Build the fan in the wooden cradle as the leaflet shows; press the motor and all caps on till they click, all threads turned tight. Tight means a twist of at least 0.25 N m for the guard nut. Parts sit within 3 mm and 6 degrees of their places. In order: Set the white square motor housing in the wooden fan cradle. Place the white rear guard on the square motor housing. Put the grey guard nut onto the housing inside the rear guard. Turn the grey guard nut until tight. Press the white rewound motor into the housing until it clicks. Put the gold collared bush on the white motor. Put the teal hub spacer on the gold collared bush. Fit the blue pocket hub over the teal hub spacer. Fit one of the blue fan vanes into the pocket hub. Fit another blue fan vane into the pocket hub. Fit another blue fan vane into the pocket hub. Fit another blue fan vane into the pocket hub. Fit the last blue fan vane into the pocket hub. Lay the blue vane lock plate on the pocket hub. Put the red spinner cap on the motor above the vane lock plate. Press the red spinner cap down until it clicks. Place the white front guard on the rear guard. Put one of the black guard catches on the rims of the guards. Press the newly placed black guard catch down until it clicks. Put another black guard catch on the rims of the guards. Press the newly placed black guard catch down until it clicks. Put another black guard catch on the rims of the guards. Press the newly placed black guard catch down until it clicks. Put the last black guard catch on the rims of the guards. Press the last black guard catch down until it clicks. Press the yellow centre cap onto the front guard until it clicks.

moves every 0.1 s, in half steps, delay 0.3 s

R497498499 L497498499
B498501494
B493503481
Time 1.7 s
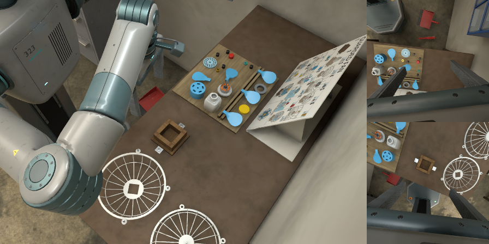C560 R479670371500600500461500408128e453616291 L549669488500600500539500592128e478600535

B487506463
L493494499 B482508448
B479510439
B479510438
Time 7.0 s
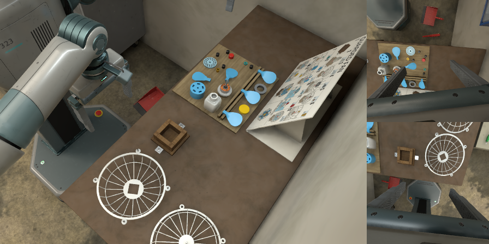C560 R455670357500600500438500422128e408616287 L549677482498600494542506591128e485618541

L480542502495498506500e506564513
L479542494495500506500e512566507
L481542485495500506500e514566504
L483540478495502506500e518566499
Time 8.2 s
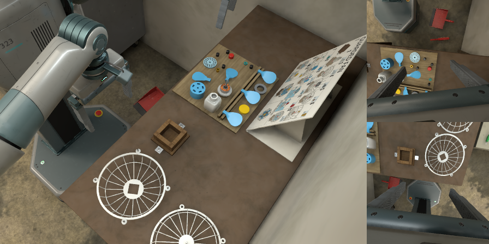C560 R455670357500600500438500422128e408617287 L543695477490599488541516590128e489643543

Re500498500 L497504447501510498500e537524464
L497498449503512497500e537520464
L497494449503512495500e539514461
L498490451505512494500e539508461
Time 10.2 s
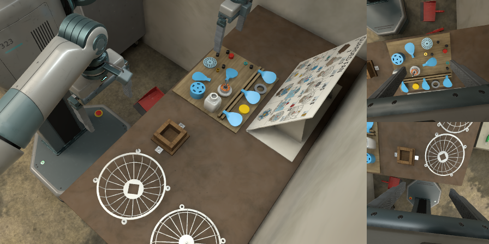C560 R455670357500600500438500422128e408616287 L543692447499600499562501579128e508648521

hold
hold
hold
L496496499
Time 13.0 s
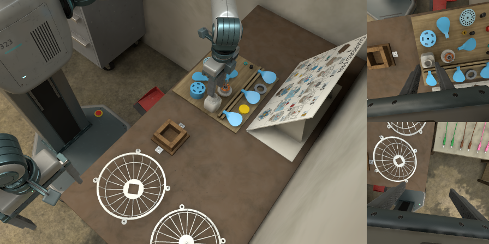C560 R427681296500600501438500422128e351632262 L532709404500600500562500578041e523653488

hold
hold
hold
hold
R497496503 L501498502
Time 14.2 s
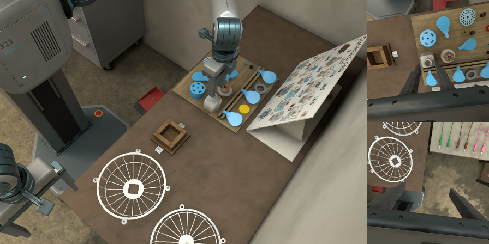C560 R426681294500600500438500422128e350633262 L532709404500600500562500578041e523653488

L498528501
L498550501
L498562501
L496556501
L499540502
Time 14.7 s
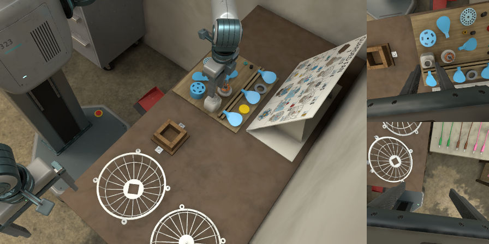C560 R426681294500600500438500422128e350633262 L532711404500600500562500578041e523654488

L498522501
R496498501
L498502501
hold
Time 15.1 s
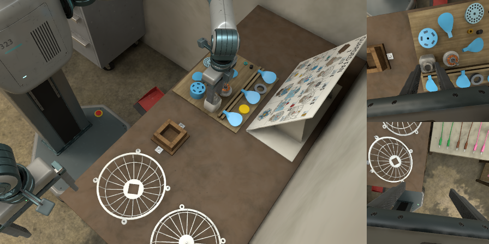C560 R426681294500600500438500422128e350633262 L532720404500600500562500578041e523658489

L498498501500500500460
hold
hold
hold
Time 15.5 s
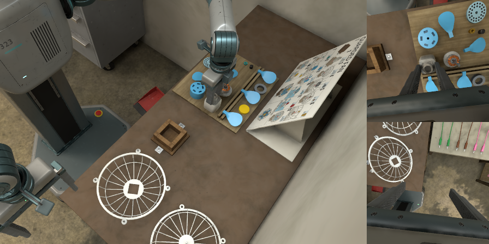C560 R426681294500600500438500422128e350633262 L532721404500600500562500578041e523659489

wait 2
L498486501
L496472499
L486450488
L470436469
L447440443
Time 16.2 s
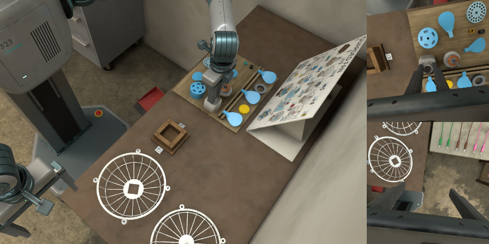C560 R426681294500600500438500422128e350633262 L532721404500600500562500578027e523659489

L427456422
L414470407
L406478401
L405482399
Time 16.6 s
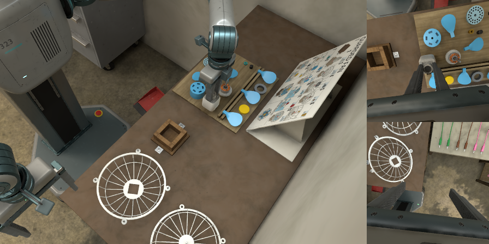C560 R426681294500600500438500422128e350633262 L529713401500600500562500579027e524656485

L405486399498502501500e504496382
L411490403e499496385
L417494412e495494393
L436496433
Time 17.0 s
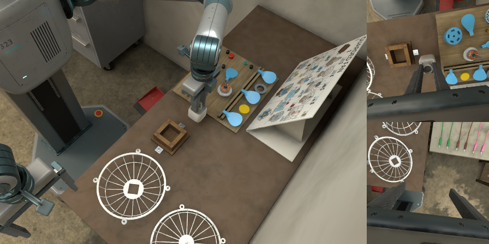C560 R426681294500600500438500422128e350633262 L515709385500600500562499579027e526655468

L455498455
L474498474
L486498488
L493498496
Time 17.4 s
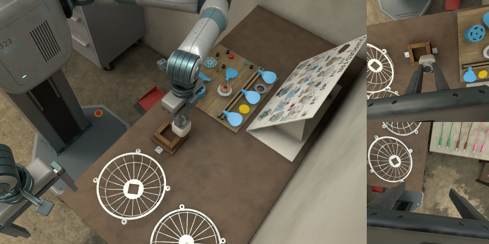C560 R426681294500600500438500422128e350632262 L502708371500600500563500578027e526654451

hold
hold
hold
L488500510
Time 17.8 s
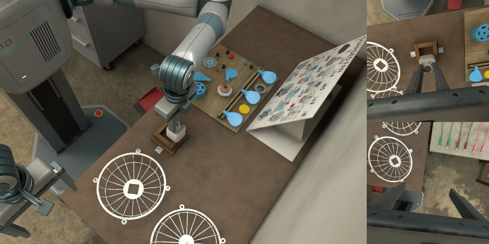C560 R426681294500600500438500422128e349632262 L499708367500600500563500578027e526654447

L478504519
L472512525
L472520525502500499500
L478524519
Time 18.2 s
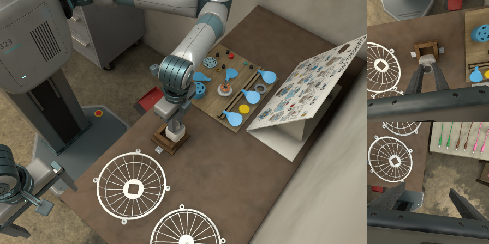C560 R426681294500600500438500422128e349632262 L497708368500600500563500578027e526655447

L488524510
L495522506
L499524502
L499532502
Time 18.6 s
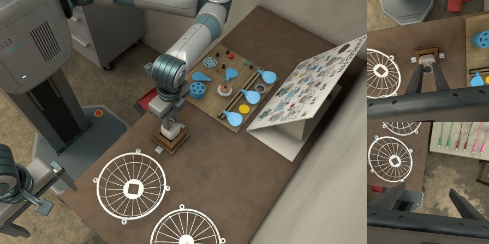C560 R426681294500600500438500422128e349632262 L494712371501600500563499578027e526657448

L499542502
L499540502
L499530502
L499516502
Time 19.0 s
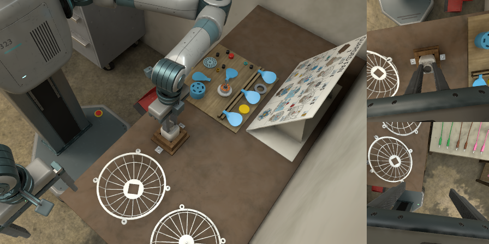C560 R426681294500600500438500422128e349632262 L494717371500600501563499578027e525660449

hold
hold
hold
L498500501500500500510
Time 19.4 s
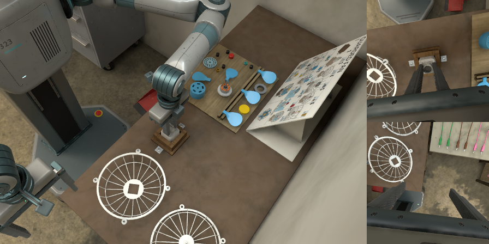C560 R426681294500600500438500422128e349632262 L494721371500600501563499578027e525662449

L498500501500500500509
hold
hold
L499492502
L499480502
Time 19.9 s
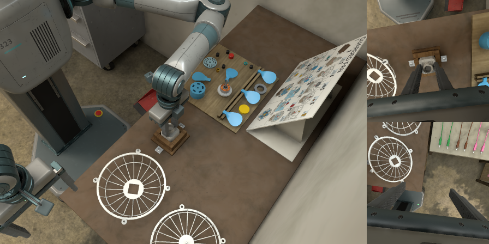C560 R426681294500600500438500422128e349632262 L494721371500600500563499578036e525662449

L495462489
L486448467500502500500
L473448437
L460464408500504500500
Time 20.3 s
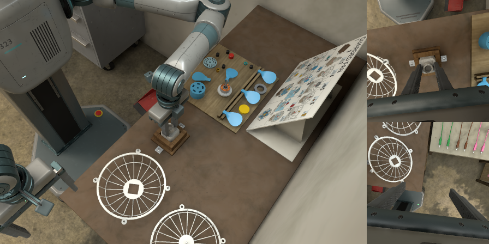C560 R426681294500600500438500422128e349632262 L494720371500600501563499578036e525662449

L453482391498506501500
L451496385
L458500402498504501484e468494401
L469500430
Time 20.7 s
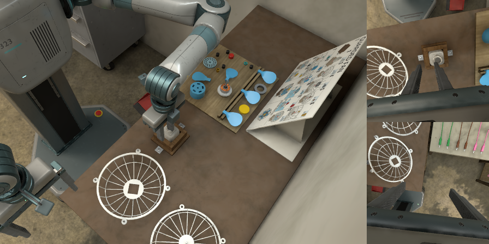C560 R426681294500600500438500422128e350632262 L489712358500600501564499577036e523658435

L481500458
L489500476
L495500489
hold
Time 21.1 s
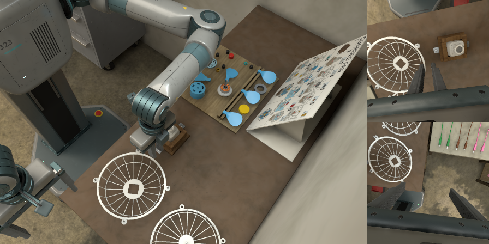C560 R426681294500600500438500422128e350632262 L484713346500600501565500576020e519657423

hold
hold
L499498502
hold
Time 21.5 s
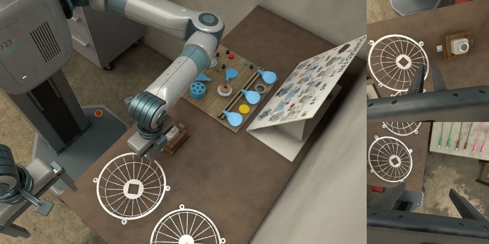C560 R426681294500600500438500422128e350632262 L483713343500600500565500576020e518657420

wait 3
L501498504
hold
hold
L499514504500502500500
L499532504
L499556504
L501568502499502498500
L501562502
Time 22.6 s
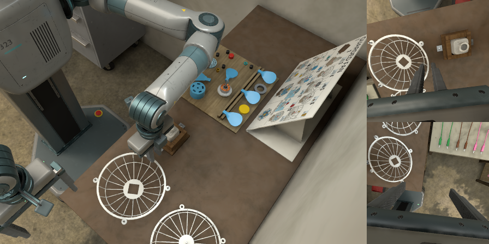C560 R426681294500600500438500422128e349632262 L483713343500600500566500575020e518657420

L499546502
hold
hold
L501502502
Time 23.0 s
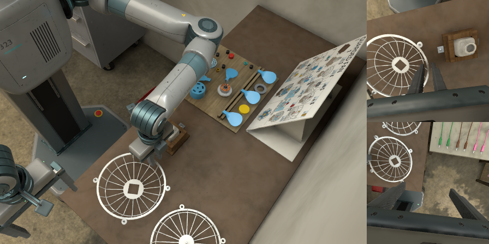C560 R426681294500600500438500422128e349633262 L483723343500600500566500575020e518663420

hold
L501498502500500500480
hold
L499498502
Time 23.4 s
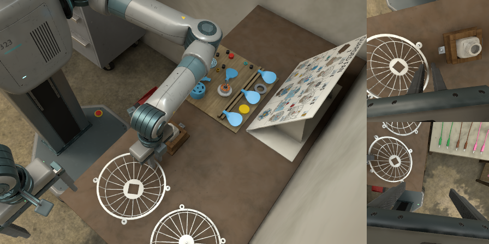C560 R426681294500600500438500422128e349632262 L483726343501600500567500575020e517665421

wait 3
L499484502
L502466506
L515436516500508500500
L536416535500518500500
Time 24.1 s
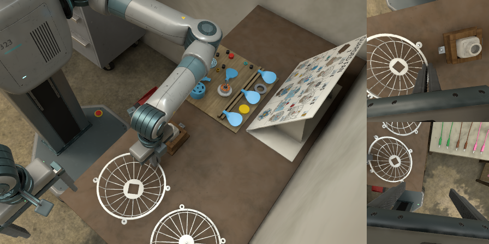C560 R426681294500600500438500422128e349632262 L483726343501600500567500575005e517665420

L559406558499532502500
L579410575499542502500
L591420588501548502500
L596430592500552500500e528456602
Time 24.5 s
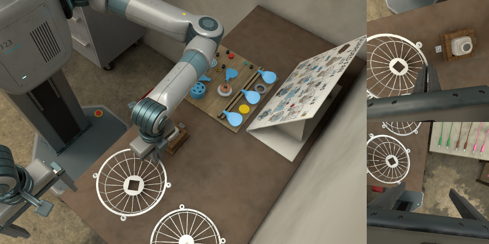C560 R426681294500600500438500422128e349632262 L484719345501600500569499572005e519660422

L596446592500552500500
L593462587500550500500
L574478572500540500500
L553490551500528500500
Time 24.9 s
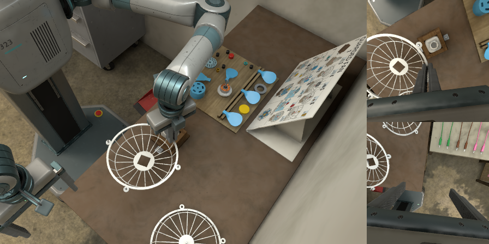C560 R426681294500600500438500422128e349633262 L498706357500600500585500553005e524653437

L530496531500516500500
L516498518
L507498508500504500500
hold
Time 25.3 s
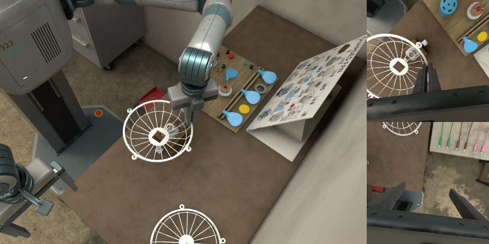C560 R426681294500600500438500422128e350633262 L511701369500600500595500531005e526650451

hold
hold
L506500513
L515504523500502500500
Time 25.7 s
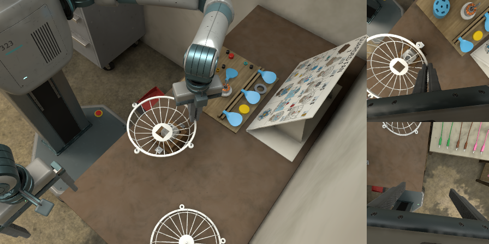C560 R426681294500600500438500422128e350633262 L513701371500600500596500528005e526651453

L528508538
L534512544
L528516538498502501500
L518520524
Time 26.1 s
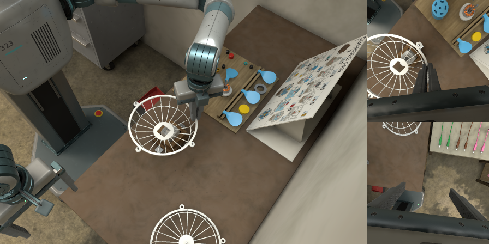C560 R426681294500600500438500422128e350633262 L515702374500600500596500527005e527651456

L507522510
L501522504500500500500
L499524502
L499526502
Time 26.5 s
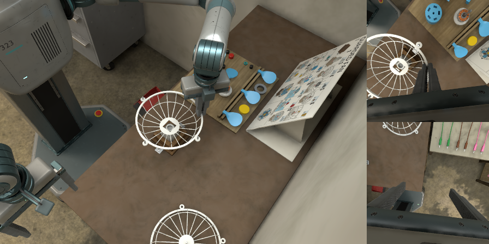C560 R426681294500600500438500422128e350633262 L519704378500600499597500526005e527653461

L499526502
L499522502
hold
hold
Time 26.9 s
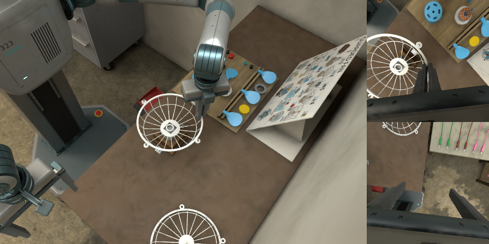C560 R426681294500600500438500422128e350633262 L519709378500600499596500526005e527655462

hold
hold
hold
hold
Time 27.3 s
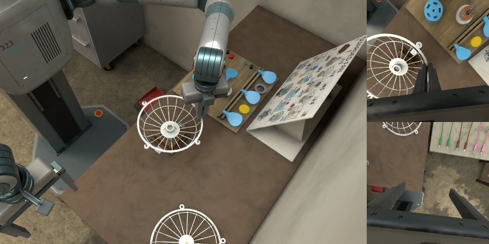C560 R426681294500600500438500422128e350633262 L519711378500600499596500526005e527657463

L498498501
hold
L498498499
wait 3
L499498502500500500510
L499498502500500500508
hold
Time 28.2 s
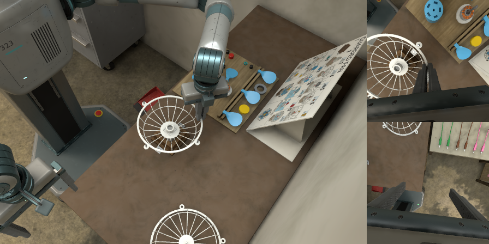C560 R426681294500600500438500422128e350633262 L519711378500600500596500526005e527657462

hold
L498496501
L498484501
L501470504
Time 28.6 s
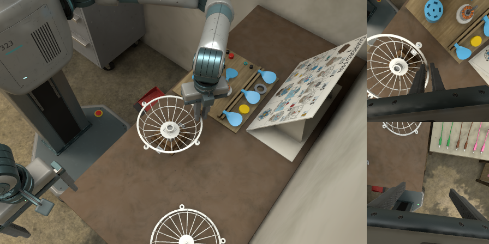C560 R426681294500600500438500422128e350633262 L519711378500600500596500526015e527657462

L520454519
L544448537
L573464557500502500500
L595490574e496490570
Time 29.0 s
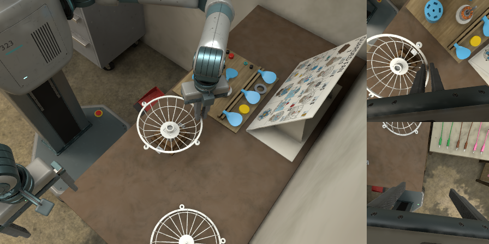C560 R426681294500600500438500422128e350633262 L519709378500600500597500526013e527655462

L607518585500504500500
L612534590500504500540
L614540587500504500540
L614542587501502498527
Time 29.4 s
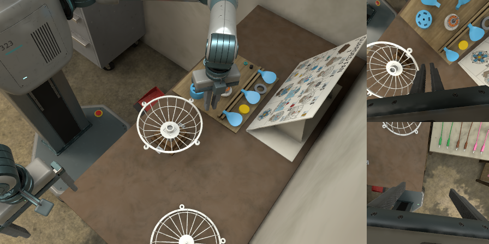C560 R426681294500600500438500422128e350633262 L530704387500600499597501525013e526653472

L614542587501502498500
L612544588
L614542589499504498500
L612544588e495506525
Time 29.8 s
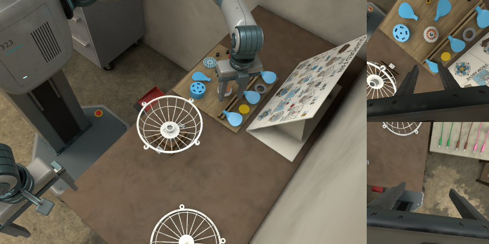C560 R426681294500600500438500422128e350633262 L546710399499600499597501524055e525655480

L609540585499504498500e498504513
L598538577
L576528561
L552520543
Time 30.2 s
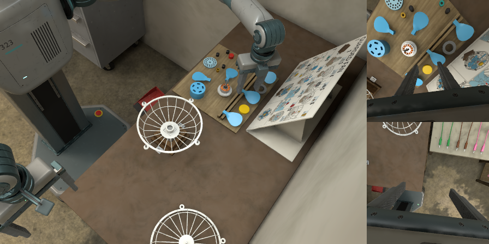C560 R426681294500600500438500422128e350633262 L565717412499600499598501522055e523657487

L530510524
L516504512
hold
L501498502
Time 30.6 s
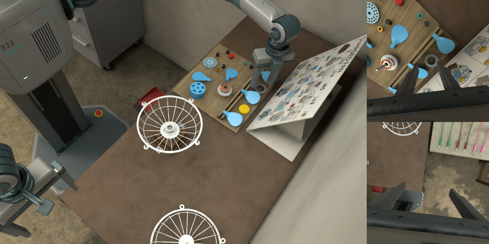C560 R426681294500600500438500422128e350633262 L579723423499600499598501521055e523658488

hold
hold
hold
hold
L498496499
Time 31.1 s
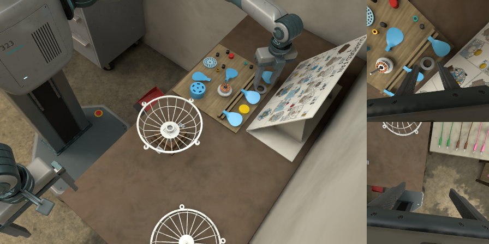C560 R426681294500600500438500422128e350633262 L581723424500600500598500521055e523658488

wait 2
L498510499502502499500
L498526501
L496548501
L498558501
L498552501
L498536501
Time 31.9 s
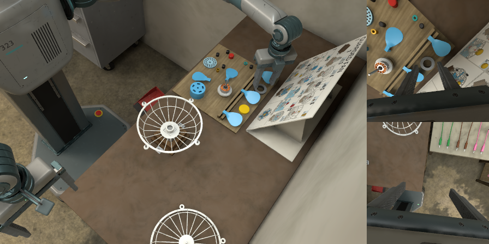C560 R426681294500600500438500422128e350633262 L580727424500600500598500520055e523660487

L498518501
hold
hold
hold
